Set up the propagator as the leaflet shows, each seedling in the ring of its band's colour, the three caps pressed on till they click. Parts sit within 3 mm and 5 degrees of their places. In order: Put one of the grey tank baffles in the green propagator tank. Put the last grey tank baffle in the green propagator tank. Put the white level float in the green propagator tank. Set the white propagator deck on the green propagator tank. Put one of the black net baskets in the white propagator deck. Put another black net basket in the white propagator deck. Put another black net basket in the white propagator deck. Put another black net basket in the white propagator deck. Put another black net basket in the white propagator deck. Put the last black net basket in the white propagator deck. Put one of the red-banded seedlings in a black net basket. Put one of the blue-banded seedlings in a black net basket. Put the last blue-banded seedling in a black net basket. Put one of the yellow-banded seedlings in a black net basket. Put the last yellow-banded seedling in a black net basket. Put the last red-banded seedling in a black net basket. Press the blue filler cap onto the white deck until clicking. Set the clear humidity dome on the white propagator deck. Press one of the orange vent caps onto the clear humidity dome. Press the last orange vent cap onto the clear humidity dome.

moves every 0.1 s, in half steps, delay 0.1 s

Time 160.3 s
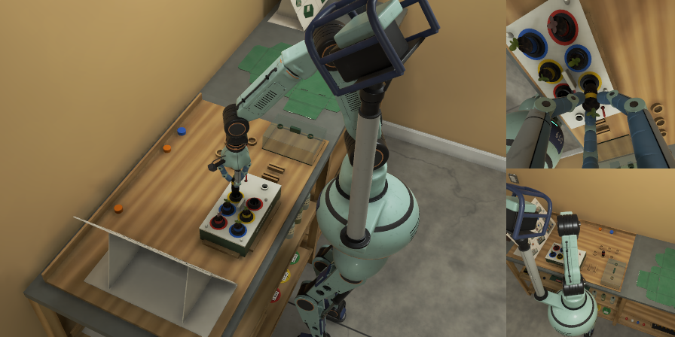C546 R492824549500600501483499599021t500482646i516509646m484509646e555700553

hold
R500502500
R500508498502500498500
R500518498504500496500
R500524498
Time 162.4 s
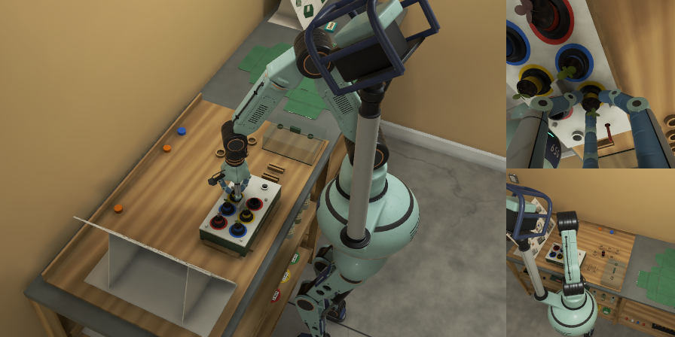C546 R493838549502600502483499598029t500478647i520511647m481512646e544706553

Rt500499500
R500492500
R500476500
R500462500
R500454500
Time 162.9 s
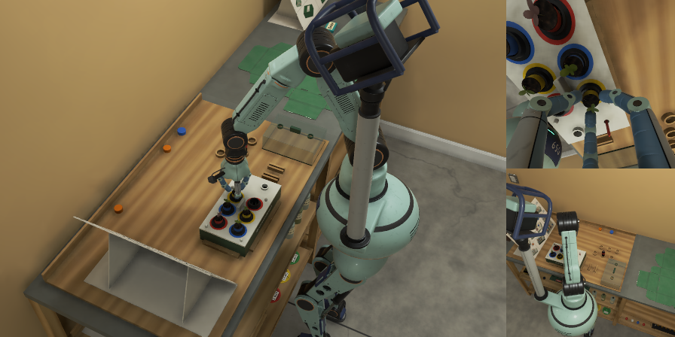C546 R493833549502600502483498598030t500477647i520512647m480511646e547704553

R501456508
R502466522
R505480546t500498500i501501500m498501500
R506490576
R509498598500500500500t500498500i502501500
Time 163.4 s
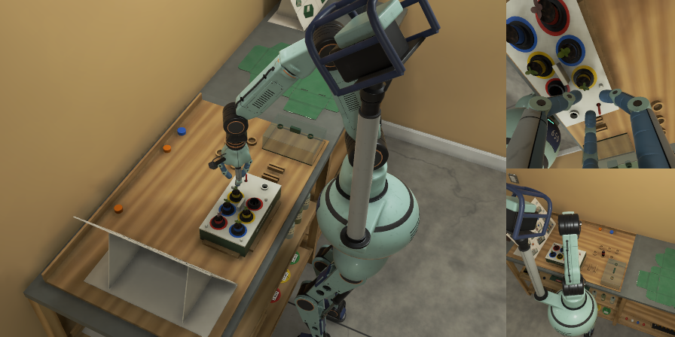C546 R494825559502600501483499599032t500476647i521512647m479512646e554701556

R510504608m499501500
R512508609500500502500t500498500i502501500m498501500
R512508609
R510510610t500498500i502501500m498501500
R510512610
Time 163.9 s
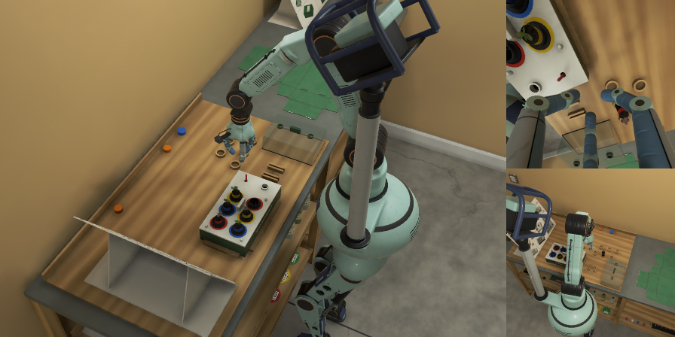C546 R497827588501600500483500599037t500473647i523513647m477513646e553702566

R510516608t500498500i502501500m498501500
R509518604500500500500
R507520586
R507522562502500502500
R503518532
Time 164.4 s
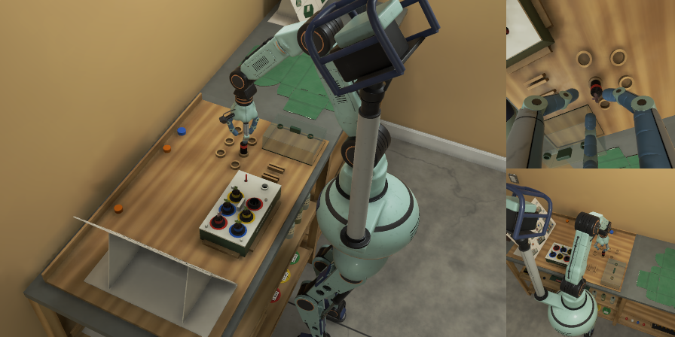C546 R499831612500600499483501598041t500471647i525514647m475514646e550706577

R501510512
hold
hold
R500512500
R500528500
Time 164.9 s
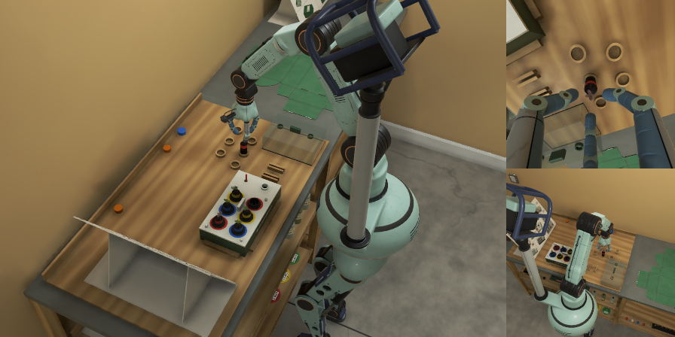C546 R499833614500600500483500599041t500471647i525514647m475514646e549708579

R498542500
R498548500i499500500
R500540500t500504499i495497498m505498499
R500528500t500503500i498499500m502499500
R500514500t500504499i496497499m504498499
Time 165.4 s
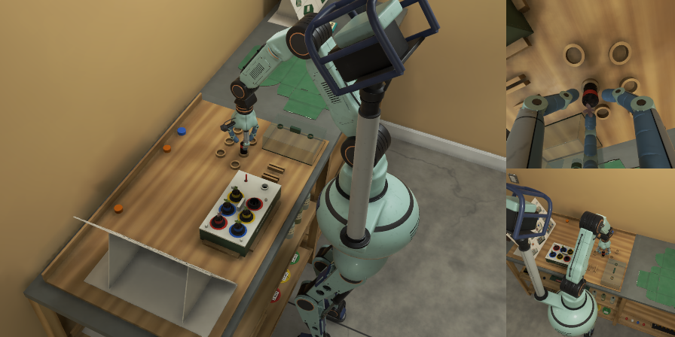C546 R499844614500600500483500599037t500473646i522513646m477513646e543712583

R500504500t500499500i501500500m499500500
Rt500499500i501500500m500500501
Rt500503501i497498501m503498501
Ri497499501
Rt500504500i496498500m505497500
Rt500505500i495497500m505497500
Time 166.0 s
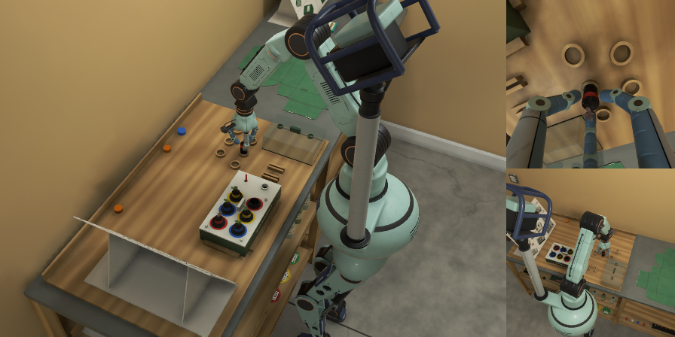C546 R499845615500600500483500599029t500477647i520511647m480511647e542713583

Rt500505500i495497500m505497500
Rt500505500m505497500
Rt500502499i496498498m504498498
Rt500506497i492495495m509495495
Rt500509495i487493492m513493492
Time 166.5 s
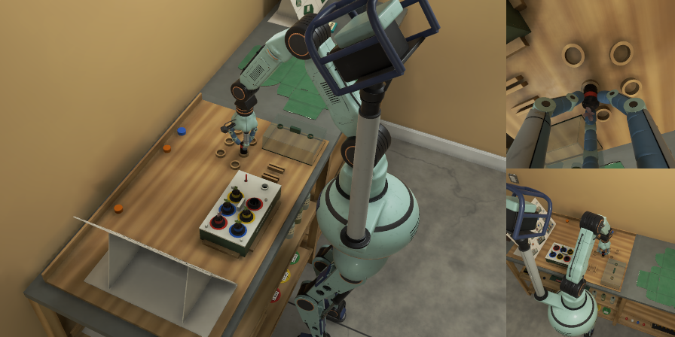C546 R499845614500600500483500599023t500480647i517510648m484509648e542713583

Rt500510495m513493493
Ri488494494
Rt500509496
hold
hold
R500484500
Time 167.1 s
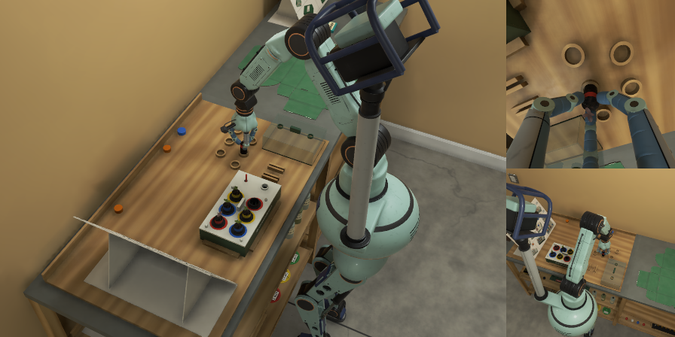C546 R499845615500600500483500599021t500481646i516509646m484509646e542713583

R500468498
R502454496
R503444488500496498500
R504436463500486498500
R507436439500476500500
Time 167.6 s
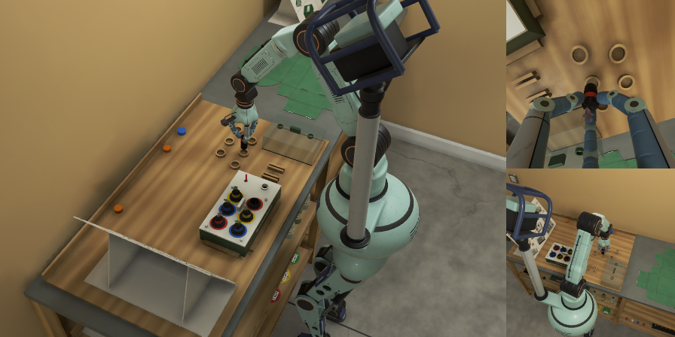C546 R500834612500600500480500598021t500481646i516509646m484509646e547708579

R511446418500470500500
R510458408500466500500
R510470406498466500500
R512476406498464498500
R512482406498464498500
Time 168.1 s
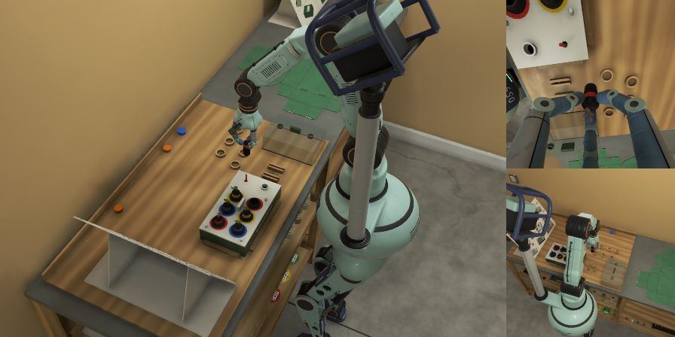C546 R503821587500600501449499586021t500481646i516509646m484509646e562698563

R512486404498464498500
R512490404498464500500
R512492404498464500500
R512494404498464500500
R512498404498464498500
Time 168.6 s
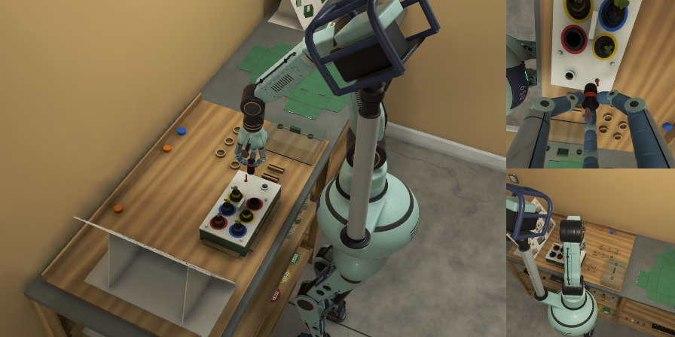C546 R505818563500600501426499567021t500481646i516509646m484509646e568696557

R510508408498466498500
R509516417498470500500
R506524441498478500500
R504528467498488500500
R500520486
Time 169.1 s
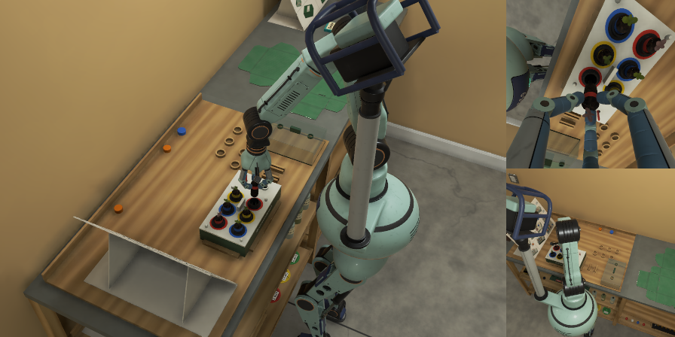C546 R508822543500600501411499545021t500481646i516509646m484509646e568696553

R500508496498498500500
hold
hold
R498510500500500498500
R498520498502500496500
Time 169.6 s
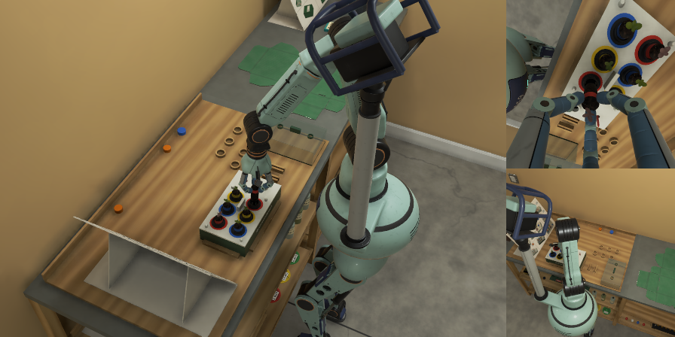C546 R508824542500600500410500544021t500481646i516509646m484509646e566696552

R498528498
R498532500
R500540502
R502546500
R502540500
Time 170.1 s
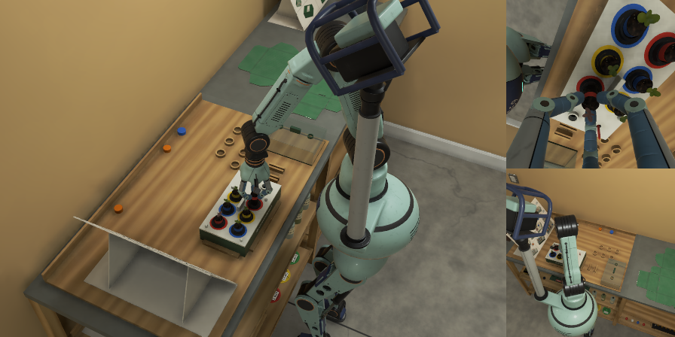C546 R508834542502600501410501544021t500481646i516509646m484509646e555700551

R502528500
R502514500
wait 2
Rt500507497i491496496m509494495
Rt500502499i497498499m503498499
R500500500t500499500i501500500m499501500
Rt500497500i503501500m498502500
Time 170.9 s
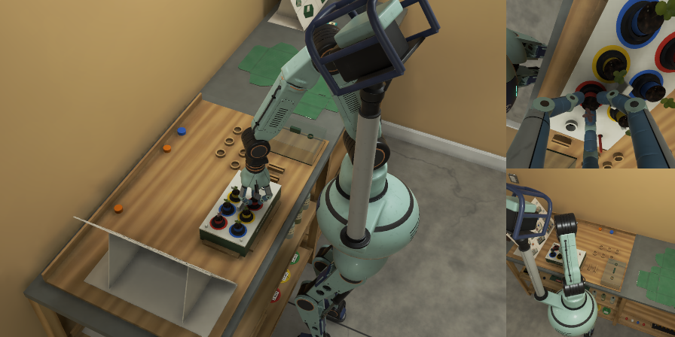C546 R508838542502600501410501544022t500481646i516509646m484509647e552701550

Rt500497500i503502500m497502500
hold
Rm497501500
Rt500499500
R500498500i501501500
R500484500
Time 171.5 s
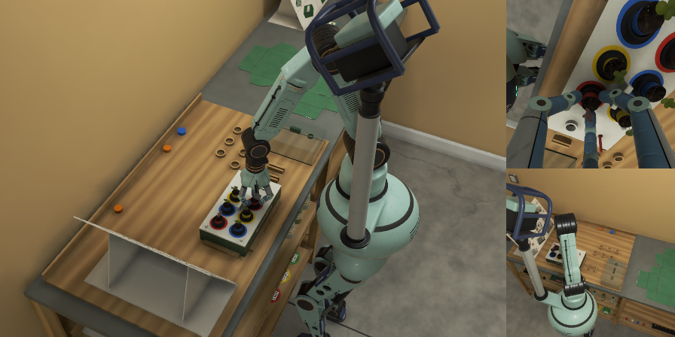C546 R508838542502600501410501544030t500477646i520511646m480512647e552701550

R500468500t500499500
R500458500
R498454502
R493456511
R486460522m501500499
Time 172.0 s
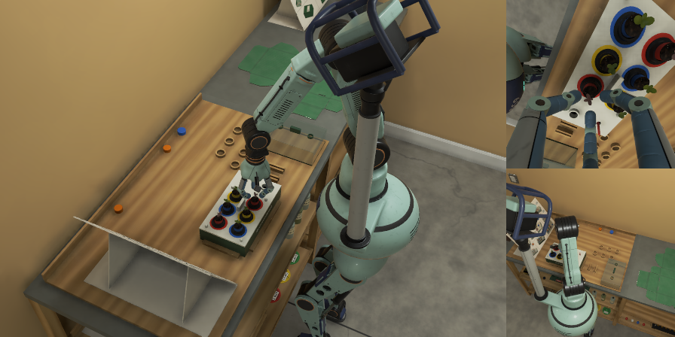C546 R508828542501600501410501544032t500476646i521512646m479512647e560698551

R469472548t500503499i496497499m506497498
R454486571502500502500t500502500i498499500m502499500
R443498585t500502499i497498499m503498499
R441506587502500504500t500501501i500500501m499500501
R441512589t500502499i497498499m503498499
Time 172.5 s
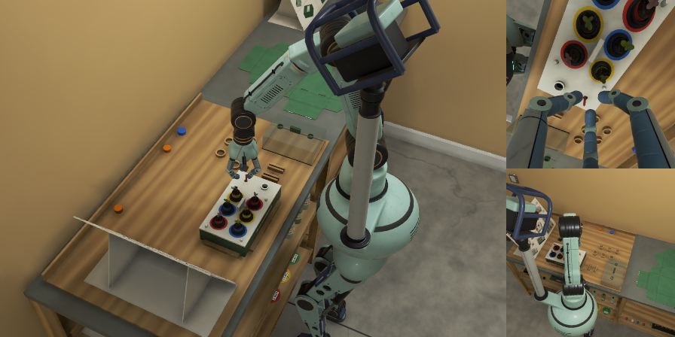C546 R497823559500600501410500544026t500478646i518510646m483510646e559698556

R441516589502500504500t500502501i499500501m500500501
R441520587502500504500t500502499i497498499m503499499
R443520587502500504500t500501501i500500501m500500501
R441520589502500504500t500502499i497498499m504498499
R441520587502500504500t500501501i500500501m500500501
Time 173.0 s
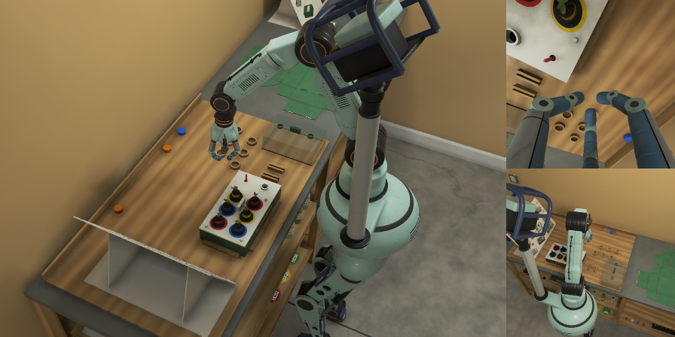C546 R481828583498600501410498544022t500481646i516509646m484509646e546705564

R441522587504500504500t500502500i497498499m503498499
R443522587504500504500i500500501m500500501
R443520587502500504500t500502499i496498499m504498499
R441520587502500504500t500499500i501500500m499501500
R441522587502500504500t500503499i497498498m503498498
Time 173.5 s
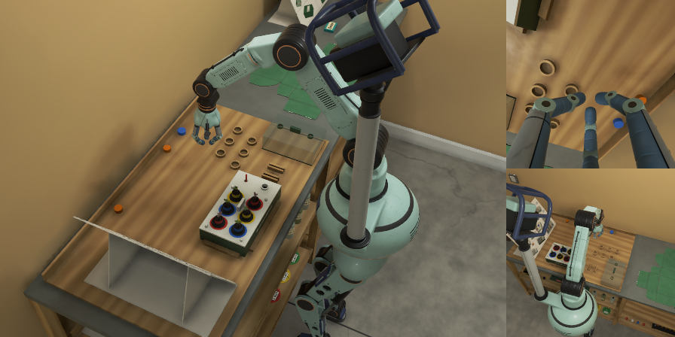C546 R464833609496600503410495544015t500483646i513508646m487507646e531720578

R441524589502500504500t500502501i500500501m500500501
R441524587503500506500t500501499i497499499m503498499
R443526585t500501501i500500501m500500501
R445528583502500504500t500502499i498499499m502499499
R448528576502500504500t500501501i500500501m499501501
